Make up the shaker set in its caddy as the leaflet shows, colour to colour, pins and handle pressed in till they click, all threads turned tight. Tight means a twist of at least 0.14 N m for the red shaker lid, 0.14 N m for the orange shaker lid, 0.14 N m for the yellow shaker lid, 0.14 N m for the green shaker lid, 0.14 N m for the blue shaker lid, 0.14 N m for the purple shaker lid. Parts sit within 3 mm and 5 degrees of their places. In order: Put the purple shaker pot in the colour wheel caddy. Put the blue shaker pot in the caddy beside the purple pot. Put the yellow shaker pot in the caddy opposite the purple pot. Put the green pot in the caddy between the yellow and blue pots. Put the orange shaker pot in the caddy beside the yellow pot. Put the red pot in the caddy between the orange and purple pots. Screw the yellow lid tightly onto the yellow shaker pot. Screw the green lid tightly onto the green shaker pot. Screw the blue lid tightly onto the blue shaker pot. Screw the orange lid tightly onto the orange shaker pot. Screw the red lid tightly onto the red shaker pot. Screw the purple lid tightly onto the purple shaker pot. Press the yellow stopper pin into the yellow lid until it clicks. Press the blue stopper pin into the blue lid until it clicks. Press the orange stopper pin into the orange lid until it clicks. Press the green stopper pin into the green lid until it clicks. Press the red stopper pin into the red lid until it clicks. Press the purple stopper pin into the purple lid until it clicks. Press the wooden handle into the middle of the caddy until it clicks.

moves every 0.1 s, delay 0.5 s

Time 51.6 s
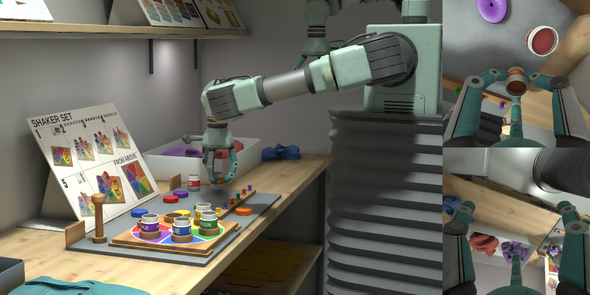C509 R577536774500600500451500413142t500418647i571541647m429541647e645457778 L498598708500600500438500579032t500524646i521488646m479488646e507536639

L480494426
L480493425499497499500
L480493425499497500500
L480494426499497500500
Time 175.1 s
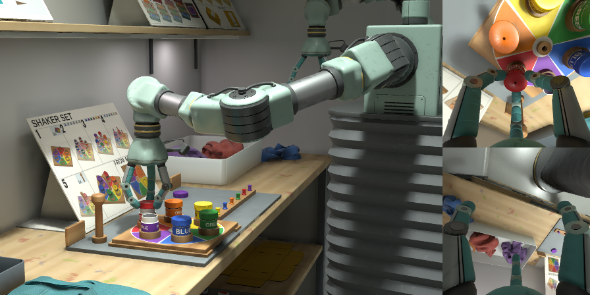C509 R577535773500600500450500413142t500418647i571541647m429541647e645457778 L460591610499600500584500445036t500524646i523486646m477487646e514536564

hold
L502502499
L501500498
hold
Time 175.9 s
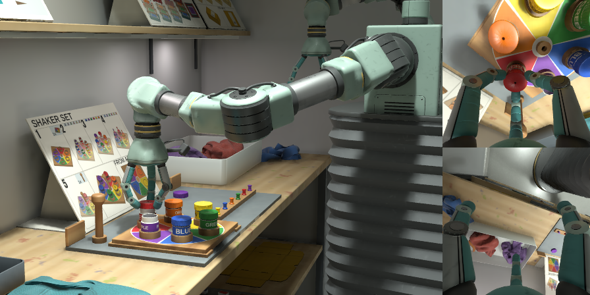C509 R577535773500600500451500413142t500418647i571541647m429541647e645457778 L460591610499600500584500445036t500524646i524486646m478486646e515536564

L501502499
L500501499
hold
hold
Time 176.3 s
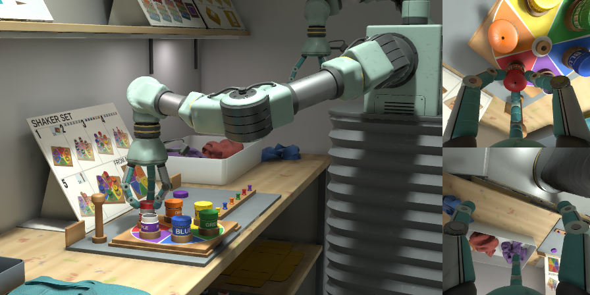C509 R577535773500600500451500413142t500418647i571541647m429541647e645457778 L460591609499600500584500445036t500524646i524486646m478486646e515536564

Lt501488495i482509492m513508495
hold
hold
L500500499
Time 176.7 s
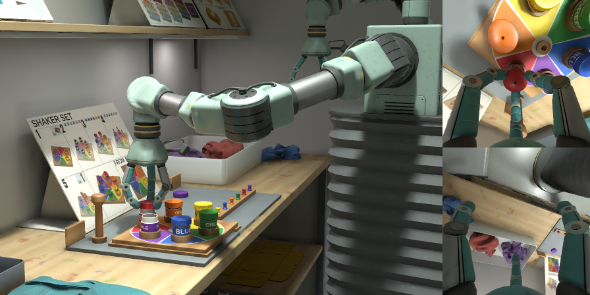C509 R577535773500600500451500413142t500418647i571541647m429541647e645457778 L460591609499600500584500445036t500524646i524486646m478486645e515536564

L500500500
hold
L501501501t501488495i482511491
L502502500
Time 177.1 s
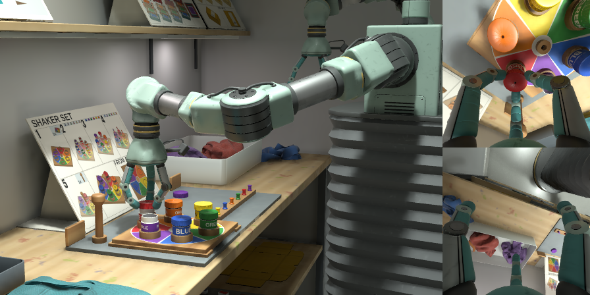C509 R577535773500600500451500413142t500418647i571541647m429541647e645457778 L460591609500600500584500446036t500524646i524486646m478486646e514536564

hold
L501502499
L499501500t501488495i483510492
L500500500
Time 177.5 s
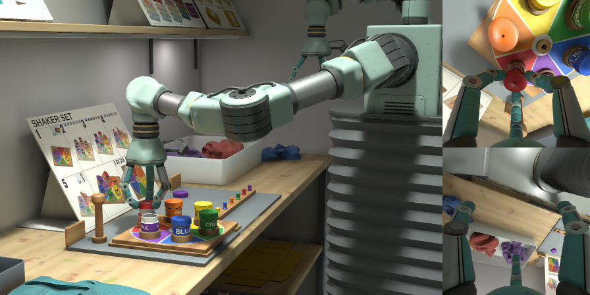C509 R577535773500600500451500413142t500418647i571541647m429541647e645457778 L460591609500600500584500445036t500524646i523486646m477487646e514536565

L501501501
Lt501488495i482511491
hold
hold
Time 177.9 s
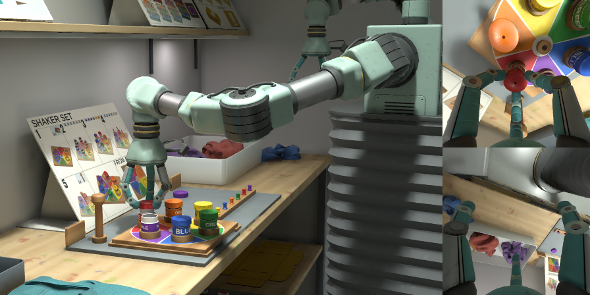C509 R577535773500600500451500413142t500418647i571541647m429541647e645457778 L460591610499600500584500445036t500524646i523486646m477487646e514536565

hold
L500499501
L500500501
L501499501
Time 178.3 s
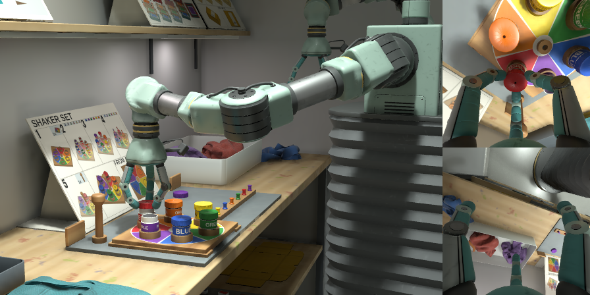C509 R577535773500600500451500413142t500418647i571541647m429541647e645457778 L460591610500600500584500446036t500524646i523486646m477487646e514536565

L502499501
L502499502
L502498502
L502498501
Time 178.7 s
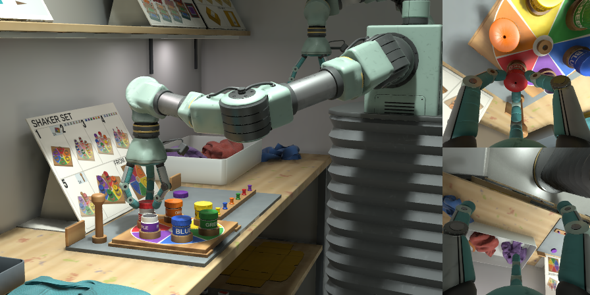C509 R577535773500600500451500413142t500418647i571541647m429541647e645457778 L460591610500600500584500446036t500525646i523486645m477487646e514536565

L503499501
Lt501487495i484510493m515506495
L502501500
hold
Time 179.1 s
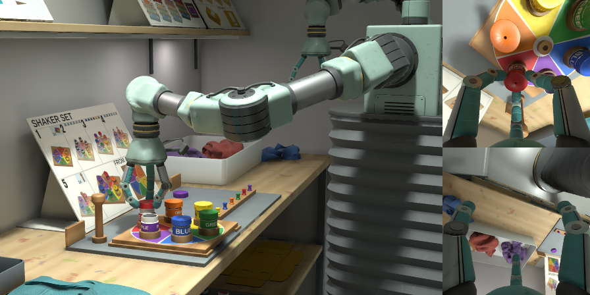C509 R577535773500600500451500413142t500418647i571541647m429541647e645457778 L460591610500600500584500446036t500525646i523486645m477487646e514536565

L501501499
L501501498
L501500498
L502499499
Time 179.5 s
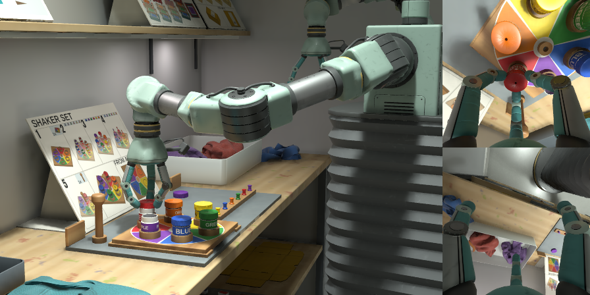C509 R577535773500600500451500413142t500418647i571541647m429541647e645457778 L460591611500600500584500445036t500525646i522486645m477487646e514536565

L503499499
L503499498
L502498497
L502499498
L502500499
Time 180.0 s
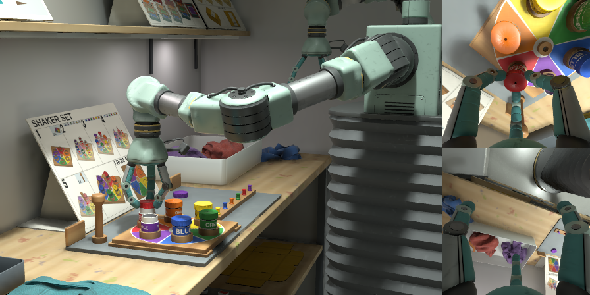C509 R577535773500600500450500413142t500418647i571541647m429541647e645457778 L460591610500600500584500445036t500524646i523486645m477486646e514536565

L502501501
hold
L502501500t501488496m515508494
L502501500
